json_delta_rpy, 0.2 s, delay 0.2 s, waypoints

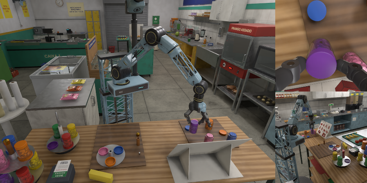R 710 304 161, 1 0 -100, 60 80 1, 48, tips 0 -37 176, 30 94 176, 0 34 177, -30 100 174. Base. Camera 1375 -521 899, -79 42 -45, 47 88 0

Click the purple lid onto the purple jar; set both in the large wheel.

{"arm": {"position": {"x": -53.5, "y": -181.6, "z": 40.1}, "rotation": {"roll": -0.3, "pitch": 0.4, "yaw": -38.2}, "grip": 0.22, "thumb": {"thumb_x": 0.0, "thumb_y": 14.5, "thumb_z": -3.6}, "index": {"index_x": 0.0, "index_y": 0.8, "index_z": 0.0}, "middle": {"middle_x": 0.0, "middle_y": -21.6, "middle_z": -6.1}, "ring": {"ring_x": 0.0, "ring_y": -0.4, "ring_z": 0.2}}, "base": {"forward": 0.1, "left": 0.0, "turn_left": 0.0}}
